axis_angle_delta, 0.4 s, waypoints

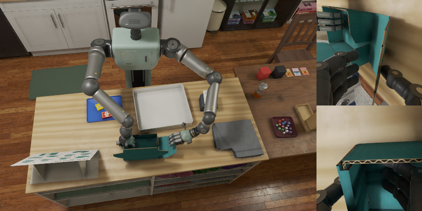R 610 -87 22, 3 -7 -100, -4 100 -7, 41, tips 0 -30 145, 23 27 146, 0 29 146, -23 28 146. L 629 225 85, 16 -78 -61, -1 62 -79, 34, tips 0 27 145, 23 -24 146, 0 -24 146, -23 -24 146. Base. Camera 1189 32 1584, -49 7 -87, 6 100 4

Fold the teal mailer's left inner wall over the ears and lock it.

right position: 0.0 0.1 -0.9; rotation: -0.79 -0.57 -0.23 0.9; gripper: 4.2; thumb: 0.0 0.0 0.0; index: 0.0 1.9 0.3; middle: 0.0 0.0 0.1; ring: 0.0 0.0 0.0
left position: 0.2 -4.8 4.2; rotation: -1.00 0.08 0.02 3.1; gripper: 3.3; thumb: 0.0 -0.2 0.0; index: 0.0 0.0 0.0; middle: 0.0 0.1 0.0; ring: 0.0 0.0 0.0
